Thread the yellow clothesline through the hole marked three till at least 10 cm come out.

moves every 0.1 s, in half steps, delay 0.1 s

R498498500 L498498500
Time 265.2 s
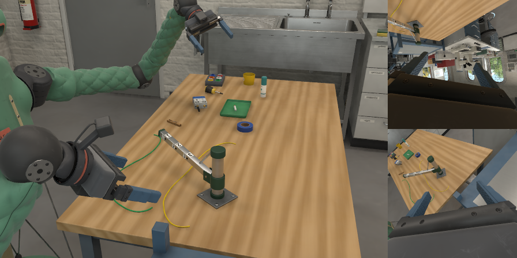C525 R474599405560556557562512422110e363665351 L517581590552552432586468540110e430642692

Le500490502
Le486472518
L496496500e477460527
R496496500 Le479458524
Le484462518
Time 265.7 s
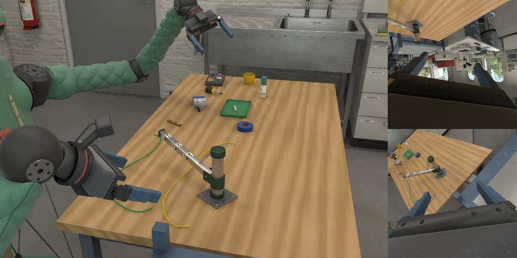C525 R474599405560556557562512422110e363664351 L517581590552552432586468540110e426636697

Le482464518
Le485464514
Le487466511
Le489468509
Le491468507
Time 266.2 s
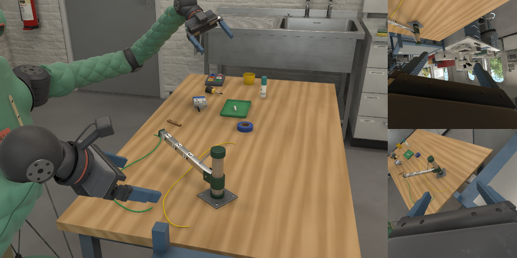C525 R474599406560556557562512422110e363664351 L517581590552552432586468540110e418623704

Le489470509
Le491470507
Re504500502 Le492474505
Le492474503
hold
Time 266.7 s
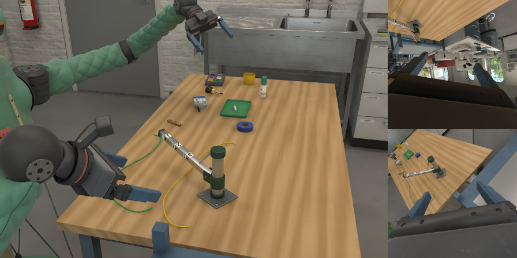C525 R474599406560556557562512422110e363664351 L517581590552552432586468540110e413615707

hold
hold
hold
hold
R499506510500508504460 L492506481504506498460
R504516520499518508460 L488516461508512497460
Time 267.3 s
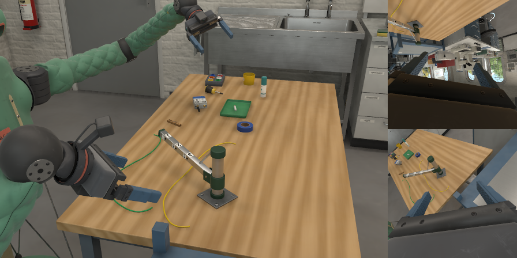C525 R474600406561557555560513421104e363664351 L517581588551552432586467539110e414614706

R507526529499526512460 L486526443512518497460
R508532535500530516460e512496503 L483532433513522495460
R508534539498532518464e523496506 L482534428515524494460
R508534539498532516500 L482532429515522494460e550502462
R506534538498532516500 L480532430515522494460e548500463
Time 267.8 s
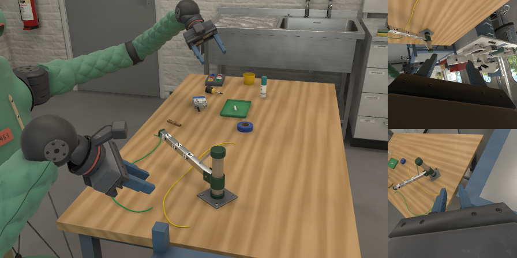C525 R477608415565565539537518409028e364662351 L514590573541558430590460519070e422616701

R504534540500532516500 L478534428515524494460
R506532538500532516500 L482534429515524494462
R506534540498532518500 L482534428515524494500
R506534540498532518500 L482534429513522495500
R506532540500532516500 L481534432513522495500
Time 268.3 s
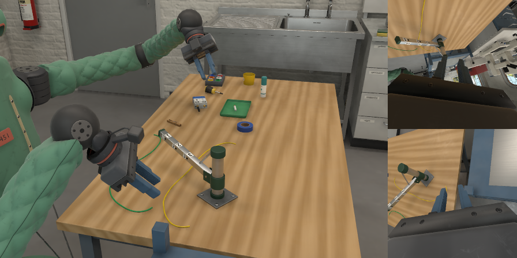C525 R480619426561577517501520402028e376660355 L509601551528567431588454490026e438617688

R505532542500532516500e546480517 L480534430515524494500
R504532540498532518500e536450502 L480534430515524494500
R502532538498532516500e534440500 L481532432515522494500
R502532540500532516500e537444504 L483534433515522494500
R505532542500532518500e545444511 L483532431515524494500
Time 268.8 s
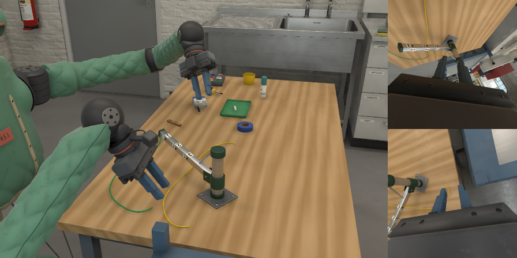C525 R481628436552586500471517406028e384651356 L505610534518575436582453467026e448617677

R504532540500532518500e546446513 L482534429515524494500
R502532540500532516500e544448515 L483534433513522495500
R500532540498532516500e546450519 L483536437513522495500
R500538538498532518500e547452523 L484544445513522495500
R499548532500530518500e539458522 L485556457513522495500
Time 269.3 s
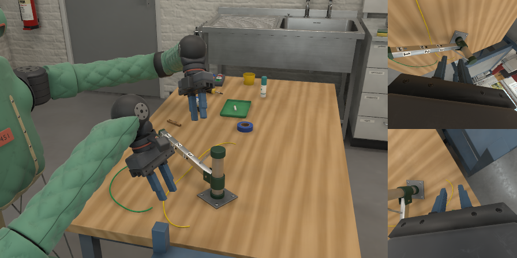C525 R483638447534593485441509420028e396635360 L501621515508583445570455444026e460618660

R499558526500530516500e530462517 L489558469513520495500
R496562517500528514500e524468516 L494550483512514497500
R495540509501518508500e513476509 L495530492506508497500
R496514502500506504500e504482502 L496510498
L496500502500502500500
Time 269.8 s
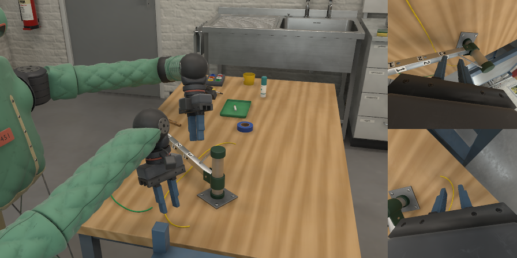C525 R483653452518596478424500436028e402623363 L499634509504587452559459431026e465621652

L498496502
hold
hold
hold
hold
R496496502 L496494500
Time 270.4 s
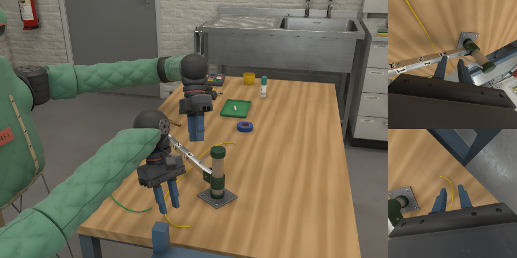C525 R483653452518596478424500435028e402623362 L499634509504587452559459430026e465621652

R496494502 L496494500
L496494502
hold
hold
hold
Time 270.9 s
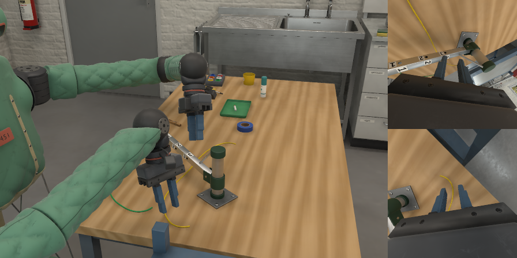C525 R482652452518596478424500435028e402623363 L499633510504587452559459431026e465621653

R498512502500502500500e504492504
R498528502500504500500e500486498
R500542502502506500500e502498502 L498498500
R500546504502506500500
R500534502
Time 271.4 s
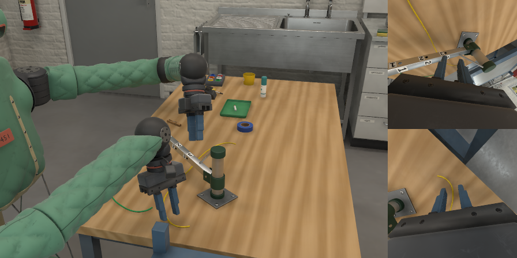C525 R483660453517596478422500438028e401621362 L499633510504587452559459431026e465621652

R498516502
R498506500
R498502500
R498502500
hold
hold
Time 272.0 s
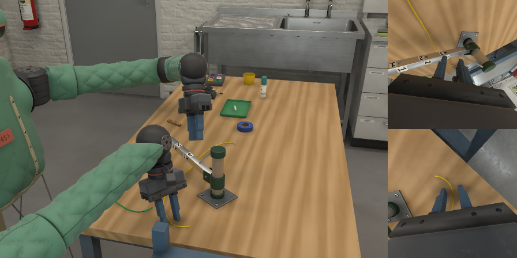C525 R483663453517596478421500438028e401623362 L499633510504587452559459431026e465621652

R498502500500500500472
hold
hold
hold
R498490504500498498500
R499470510499494494500
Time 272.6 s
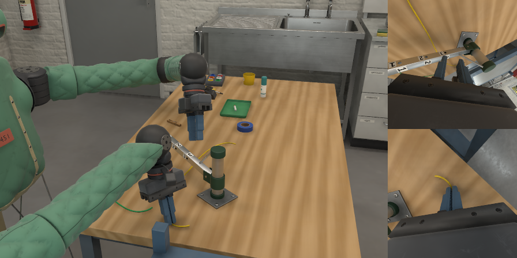C525 R483663453517596478421500438003e401623362 L499633509504587452559459431026e465621652

R495452525499488490500
R488452541498482484500
R484460556498476480500
R482474560498472478500
R481482564498472478500
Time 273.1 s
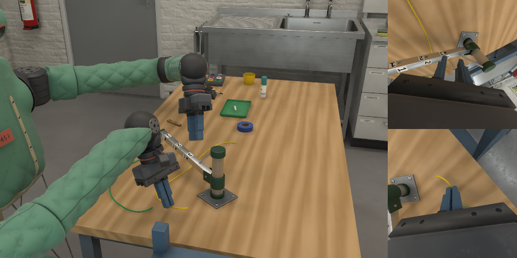C525 R481654461531593480431508428003e403620363 L499633510504587452559459431026e465621652

R481484566498472478500e515500512 Le503508494
R481482566499470476500e515496510 Le501496494
R481482564499470476500
R479484565498472478500
R481482566498472478500
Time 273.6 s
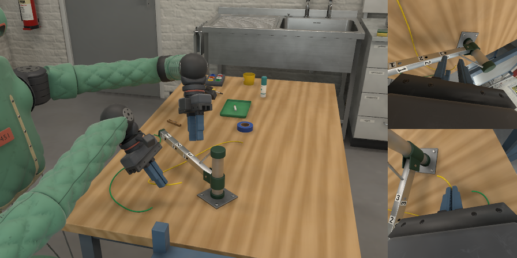C525 R476650479554583490456518412003e407618366 L499633510504587452559459431026e465620653

R489486568498474480500
R501490562500480484500
R507494548501488490500e524506521
R507496525
R503496510500498498500
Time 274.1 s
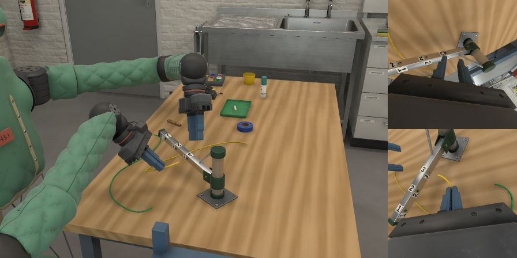C525 R475647495568573502478522405003e414619372 L499633510504587452559459431026e465620653

hold
R500496498
hold
hold
hold
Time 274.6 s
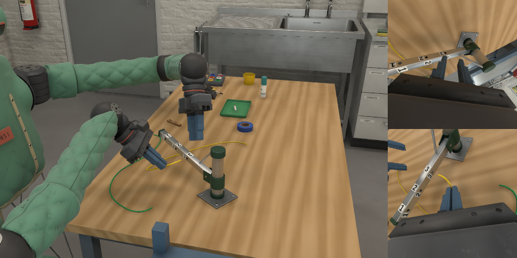C525 R476647497568573502479522405003e415619373 L499633510504587452559459431026e465619653

hold
R498498498
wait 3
R505496506500500502500
R511496511503498506500
R513498511
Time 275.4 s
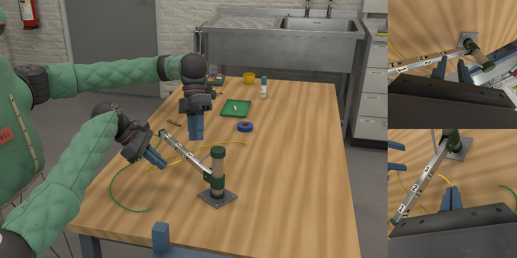C525 R476647497568573502479522405003e415619373 L499633510504587452559459431026e465619653

R511498509502498504500
R505498506500498502500
hold
R498496500
hold
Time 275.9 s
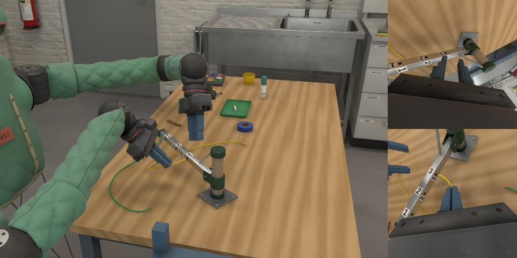C525 R479647499566575504480523405003e416619375 L499633510504587452559459431026e465619653

hold
R498498500
hold
R502500504
R505500508
R505500508
R505498506
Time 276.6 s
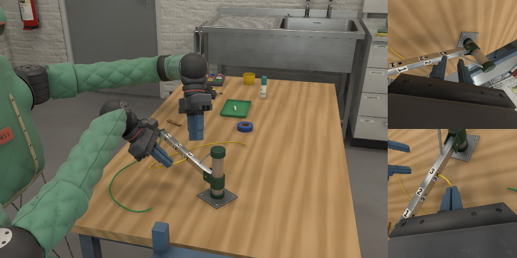C525 R480648500565575504480523405003e417620376 L499633510504587452559459431026e465619653

R505496506
R507496505502498502500
R507496505
R505496506
hold
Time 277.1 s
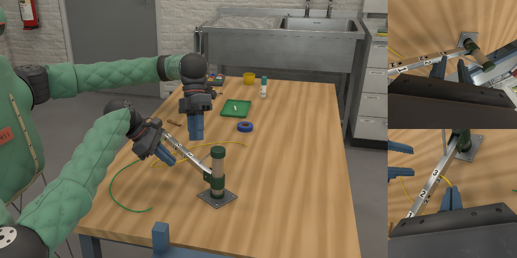C525 R482648502565576505480523405003e419620378 L499633510504587452559459431026e465619653

R500496502
hold
R498498500
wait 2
R500496502 L498508498
R502496504500500502500 L498520498
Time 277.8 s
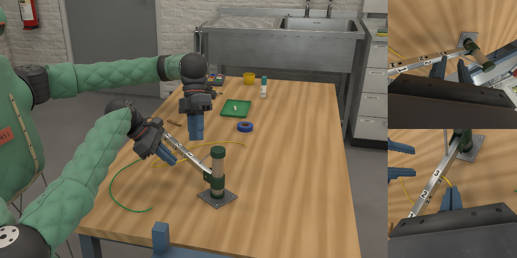C525 R483648502565576505480523405003e419620378 L499633510504587452559459431026e465619653

R505498506 L498532498
R507498505500498500500 L498536496
R506496501498490502500 L496528496
R504492498495484507500 L496516498
R504490496493480509500e493488491 L496510498
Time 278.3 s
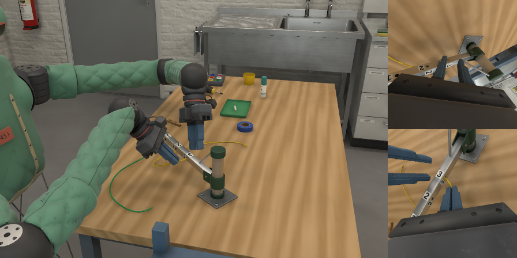C525 R485647503563578507484522404003e420619378 L499642509504587451559459431026e464624653

R504492496493478509500e493486491 L496510498
R506494497493476511500 L496514498
R508490499493474511500 L496514498
R508494499491472509500 L496516498
R508496499493476507500 L498508498
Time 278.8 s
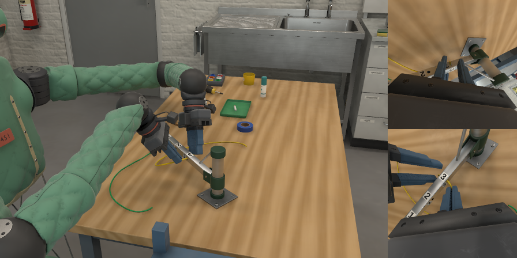C525 R487646503554583514503515401003e418615377 L498646509504587452559459431026e464626654

R504496500494484505500 L498504498
hold
hold
hold
L498498498
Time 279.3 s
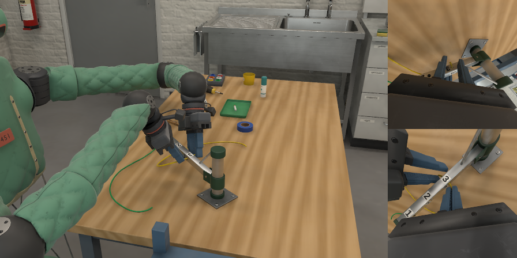C525 R488646503549586516514511402003e418614377 L498648509504587452559459431026e464627654

hold
L498500496
hold
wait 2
L498496500500500500474
hold
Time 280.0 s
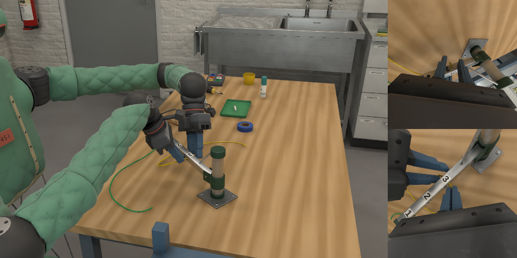C525 R488646503549586516514511402003e418614377 L498648508504587452559459431025e464627653

hold
hold
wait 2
R498498500500500500511
hold
hold
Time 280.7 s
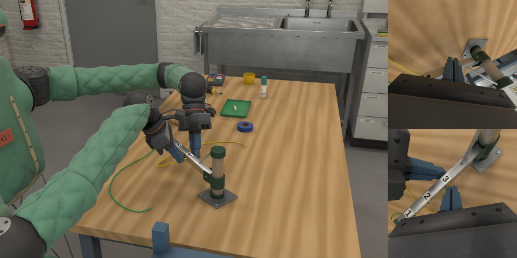C525 R488646503549586516514511402004e418614377 L498648509504587452559459431002e464627653

hold
R494492497 L500498500
R487486493 L504498504
R483480490 L516496514504498498500
R478472486 L529496529507496493500
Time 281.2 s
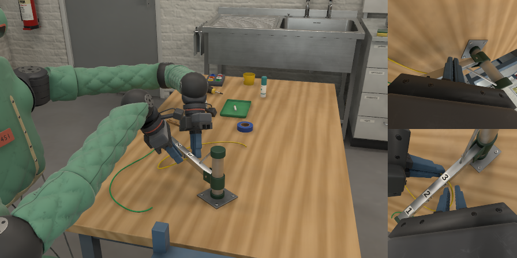C525 R486644501549586516514511402014e417614376 L500648510504588452559459431002e464627654

R472464481498500502500 L545498541511494491500
R465458474497500506500 L556500552517492486500
R462456466495502509500 L565506557520490484500
R464452462495502511500e476470479 L565514557522490483500
R464454464495500511500 L565524557522490483500
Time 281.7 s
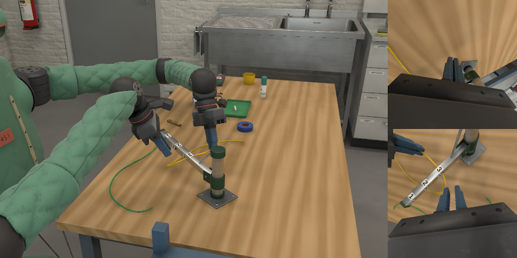C525 R477633494544589513513508401014e411606370 L516650524518593467560463429002e462623658

R462452462495500509500 L565532557522490482500
R466460467495502509500 L554534550521492486500
R475466475497502506500 L543528540517492488500
R484478486498500504500 L527516525509494491500
R491490495 L509504509504498496500
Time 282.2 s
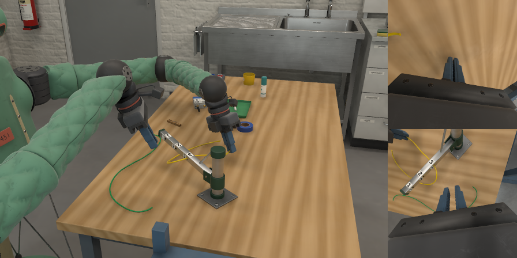C525 R470624486539592510512506401014e406601367 L529658535530594483561467428002e461622659

R496496498 L500498502
hold
hold
hold
hold
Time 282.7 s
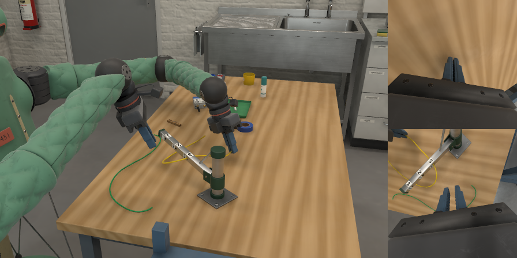C525 R470624486538592510512506401014e405601366 L530658536531594484561467428002e461622659

hold
L498496500
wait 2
R498496500500500500536 L498496500500500500540
L498496502500500500540
L500496502500500500540
L498498500500500500540
L498498498500500500528
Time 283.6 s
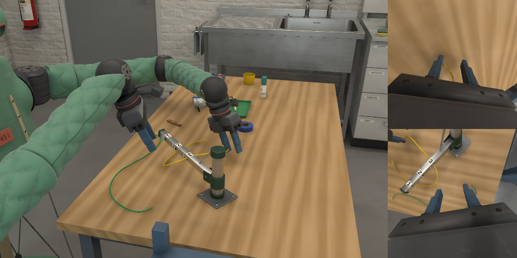C525 R470624486538592510512506401050e405600366 L530658537531594484561467428042e461622659

hold
L498496500
hold
L502494504
L511492511
L524484521e502492498
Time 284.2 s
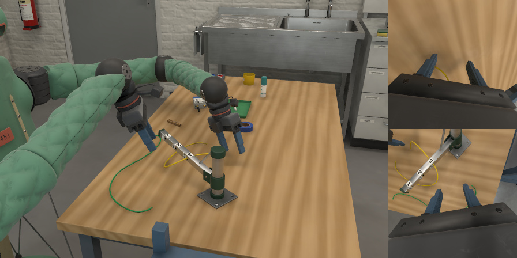C525 R470624486538592510512506401050e405600366 L530658537531594484561467428070e461622659

L533470531
L531444529
L516418514
R496498498 L500414502
L498428498
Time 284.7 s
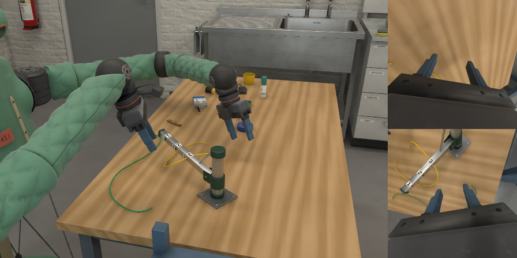C525 R470624486538592510512506401050e405601366 L537645543531594484561467428070e460614660

L498456498
L498478500
hold
hold
hold
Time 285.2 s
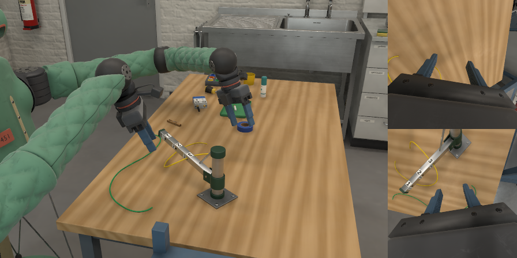C525 R470624486538592510512506401050e405601366 L537637543531594484561467428070e461612660

hold
hold
hold
hold
hold
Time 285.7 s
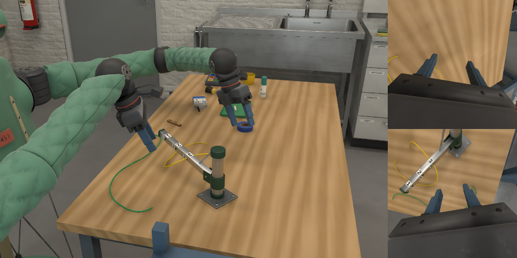C525 R470624486538592510512506401050e405601366 L537637543531594484561467428070e461612660

hold
